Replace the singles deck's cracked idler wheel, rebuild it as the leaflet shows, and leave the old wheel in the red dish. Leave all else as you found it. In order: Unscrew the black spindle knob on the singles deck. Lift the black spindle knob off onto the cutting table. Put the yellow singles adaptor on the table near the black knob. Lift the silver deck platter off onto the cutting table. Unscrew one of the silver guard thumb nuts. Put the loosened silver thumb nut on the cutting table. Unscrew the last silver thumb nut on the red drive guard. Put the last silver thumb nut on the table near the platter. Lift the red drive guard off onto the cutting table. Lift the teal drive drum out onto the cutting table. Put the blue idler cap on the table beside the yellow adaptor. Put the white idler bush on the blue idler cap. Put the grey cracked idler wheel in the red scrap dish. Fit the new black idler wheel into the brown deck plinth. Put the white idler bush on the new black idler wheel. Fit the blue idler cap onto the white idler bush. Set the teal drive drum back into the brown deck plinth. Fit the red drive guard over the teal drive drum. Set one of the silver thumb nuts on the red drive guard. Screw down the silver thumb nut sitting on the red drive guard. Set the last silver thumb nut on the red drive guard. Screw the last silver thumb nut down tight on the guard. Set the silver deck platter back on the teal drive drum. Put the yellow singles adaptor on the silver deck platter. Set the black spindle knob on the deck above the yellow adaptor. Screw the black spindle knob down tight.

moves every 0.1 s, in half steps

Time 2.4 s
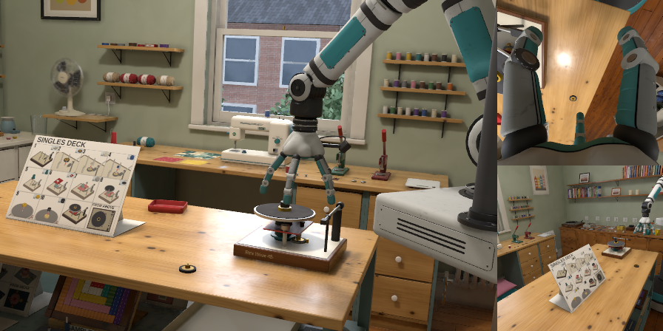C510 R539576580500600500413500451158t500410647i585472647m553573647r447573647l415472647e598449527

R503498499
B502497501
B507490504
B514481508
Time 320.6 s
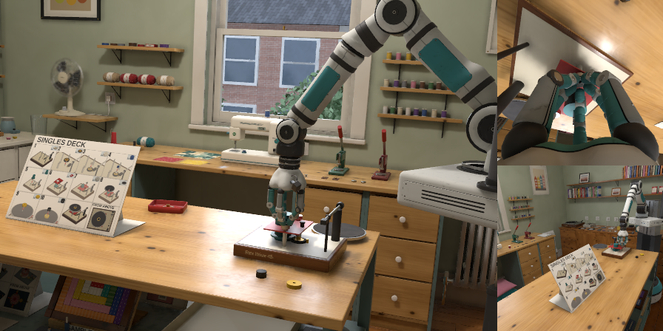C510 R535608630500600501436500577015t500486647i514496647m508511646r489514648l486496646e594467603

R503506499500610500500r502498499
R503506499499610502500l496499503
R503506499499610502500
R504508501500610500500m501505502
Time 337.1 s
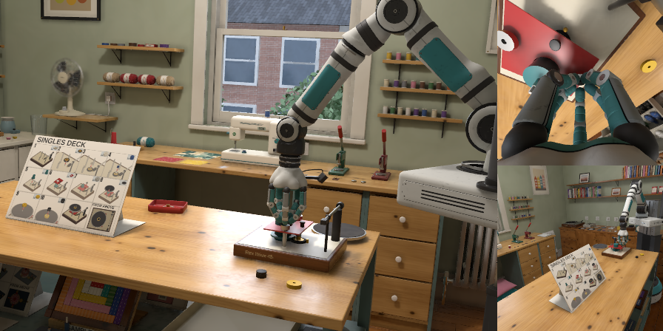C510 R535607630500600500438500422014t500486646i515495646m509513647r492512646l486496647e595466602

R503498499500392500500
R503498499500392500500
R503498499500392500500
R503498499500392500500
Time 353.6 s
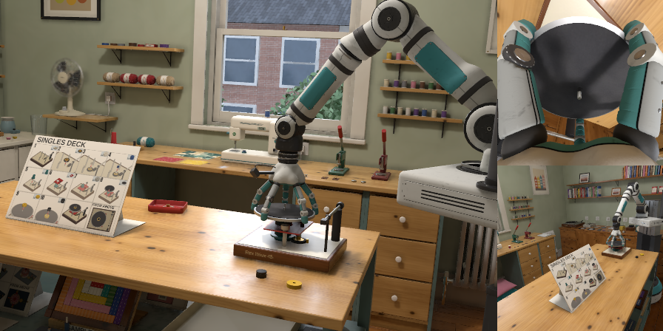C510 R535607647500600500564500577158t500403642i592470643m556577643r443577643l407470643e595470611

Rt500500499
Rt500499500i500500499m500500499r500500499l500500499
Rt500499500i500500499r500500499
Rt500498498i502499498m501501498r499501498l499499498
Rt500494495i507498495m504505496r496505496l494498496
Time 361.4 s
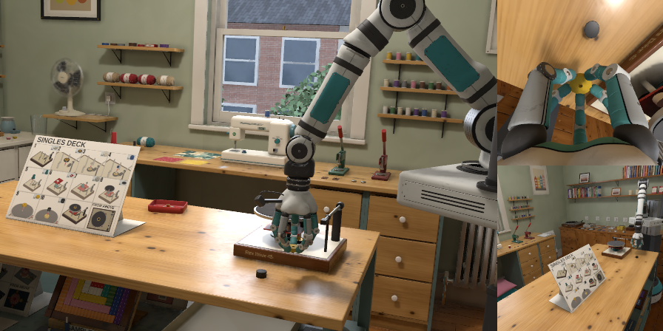C510 R538615594499600499564501577034t500475645i523493645m515521645r486520645l478492645e592464587

R498440583
R497442584
R498446585
R496448589
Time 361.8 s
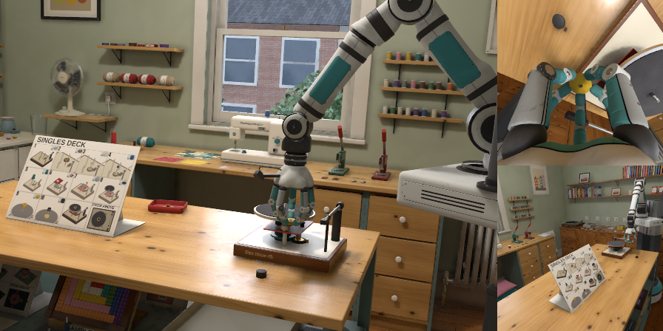C510 R537601614500600499564501577034t500475645i523493645m515520645r486520645l478492645e599460594

R498450590
R497454592
R497460592
R498470590
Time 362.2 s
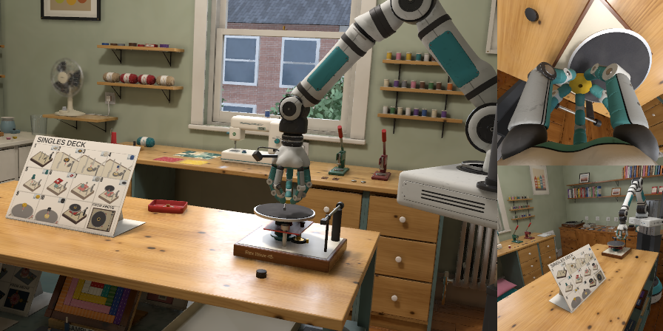C510 R536592632500600499564501577034t500475645i523493645m515520645r486520645l478492645e603459601

R498486575
R499506555
R502524530
R502530511
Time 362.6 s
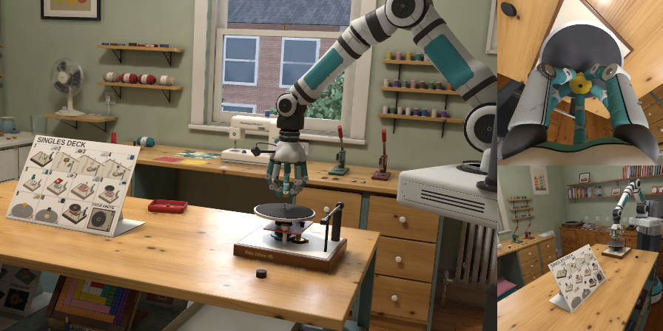C510 R535592647500600499564501577034t500475645i523493645m515520645r486520645l478492645e601463607

R502520501
Rt500510496i488503495m494488495
R504498498
hold
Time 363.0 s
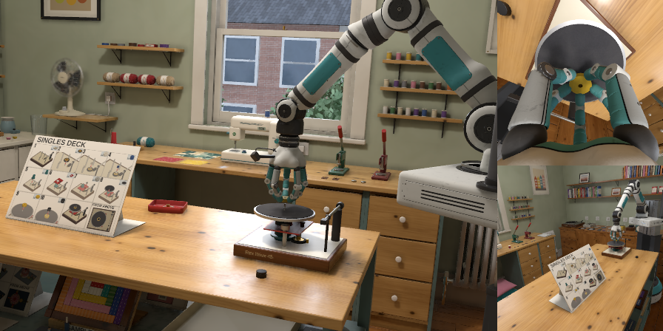C510 R535595647500600500564500577034t500475646i523492645m515520646r486520645l478492645e600464607

hold
hold
R503500499
R503502499
R503504499
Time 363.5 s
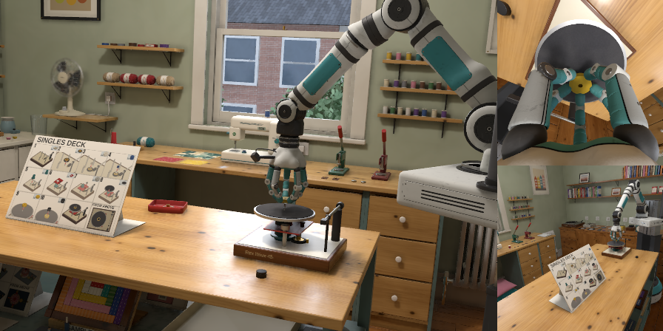C510 R535596647500600500564500577034t500475646i523492646m515520646r486520645l478492645e600464607

R503506499
R503508499
R503508499
R502508501m494488494r506489495l510503496
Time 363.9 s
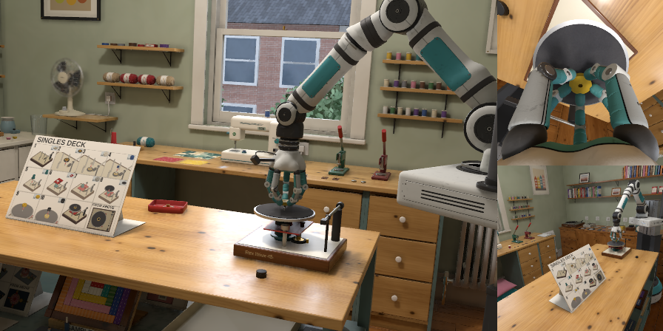C510 R535598647500600500564500577034t500475646i523492646m515520646r486520645l478492645e599465608

R503508502
R504508501
R504508498
R503508499
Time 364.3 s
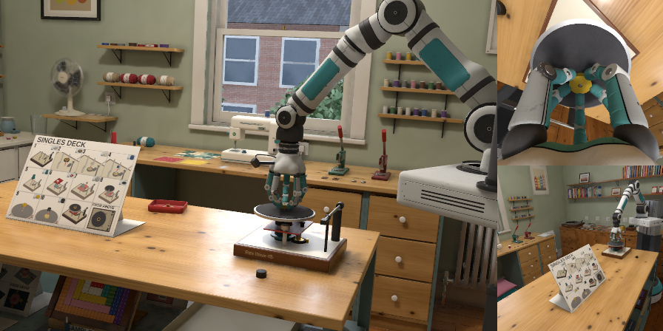C510 R535600647500600500564500577034t500475646i523492646m515520646r486519646l478492645e598466609

R503508499
R503508499
R503508499
hold
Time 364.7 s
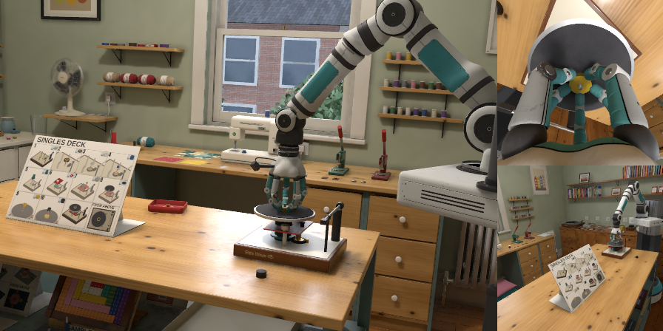C510 R535602647500600500564500577034t500475646i523492646m515520646r486519646l478492645e597467609

R503500499
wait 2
Rt500505498i494502498m497494497r503495498l505502498
R503498499t500501500i499500500m500499500r500499500l501500500
Rt500499500i501500500m500501500r500501500l499500500
R503496499r500501500
R503494499t500499499i501500499m501501499r499501499l499500499
R503490499t500499500
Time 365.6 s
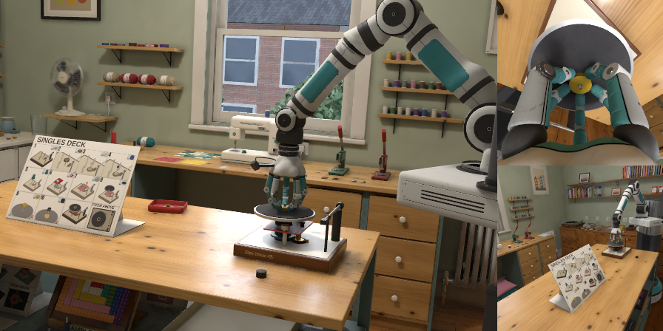C510 R535601647500600500564500577038t500473646i525492646m516522646r485521646l476491645e597467609

R503482499t500495500i505498500m503504500r497504500l495498500
R503478499t500493501i506498501m504505501r496506501l493498501
R503484499i506498501l493498501
Rt500497500
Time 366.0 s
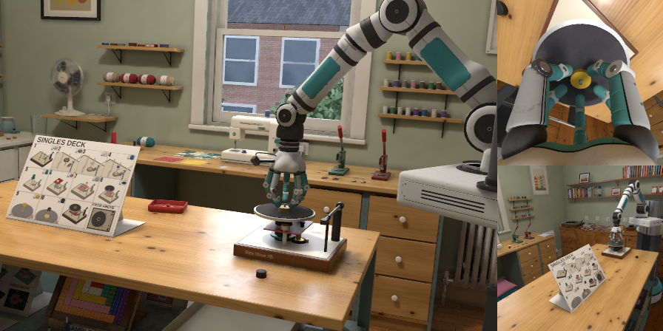C510 R535598647500600500564500577050t500467647i530490646m519526646r481526646l470489646e599465608

hold
hold
R503476499500498500500t500502500i499501500m499499500r501499500l501501500
R502456497500490500500t500504500i496502500m497497500r503496500l504502500
R499458487500464500500t500504500
